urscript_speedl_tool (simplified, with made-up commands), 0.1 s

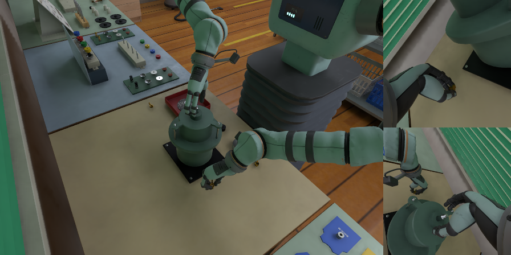R 22 453 515, 0 100 1, -46 1 -89, 53, tips 13 7 105, 20 72 105, 6 72 105. L 71 632 362, 0 100 0, 97 0 26, 5, tips 13 -28 104, 20 -46 105, 5 -46 105. Base. Camera 686, 1 73 69, 100 -2 0

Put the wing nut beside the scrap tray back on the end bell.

right: speedl(in_tool([-0.029, -0.017, -0.076, 0.00, 0.00, 0.00]), a=5)
right: rq_move(111)
right: set_thumb([0.000, 0.044, 0.000])
right: set_index([0.000, -0.048, 0.000])
right: set_middle([0.000, -0.040, 0.000])
left: speedl(in_tool([0.042, -0.022, -0.200, 0.01, 0.01, -0.40]), a=5)
left: rq_move(255)
left: set_thumb([0.000, 0.000, 0.000])
left: set_index([0.000, 0.000, 0.000])
left: set_middle([0.000, 0.000, 0.000])
set_base([0.000, 0.000, 0.00])
